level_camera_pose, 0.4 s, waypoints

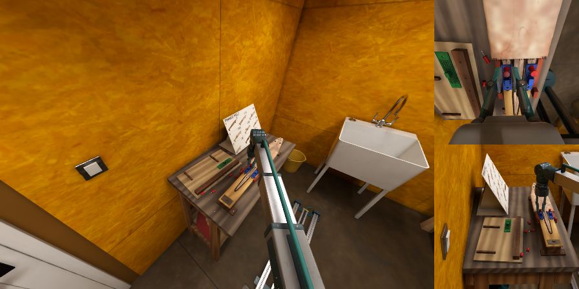R 224 688 669, 0 100 0, 76 0 -65, 18. Base. Camera 788, 0 62 79, 100 0 0
R556672417500600500576500435018 B500500500

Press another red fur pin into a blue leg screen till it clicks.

R555667417500600500580500440018
